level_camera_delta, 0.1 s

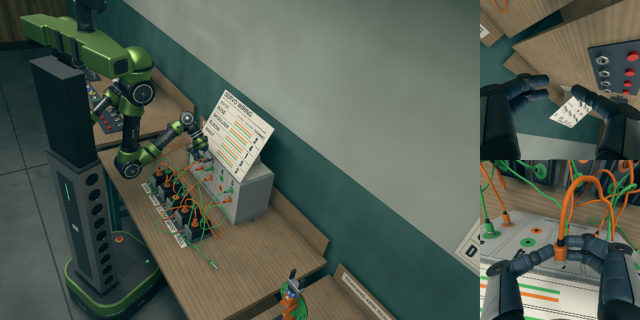R -62 1091 1442, 16 99 1, -75 11 65, 10, tips 0 -14 127, 12 14 130, -12 13 130. L -566 1129 1958, 31 74 60, -93 36 4, 30, tips 0 24 129, 12 -23 131, -12 -23 131. Base. Camera 1359, 7 59 81, 99 -11 0

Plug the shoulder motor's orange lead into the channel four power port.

R545521446501517491490t500517488i500484490m500484490 L500500500500500500501t500500500i500500500m500500500 B500500500
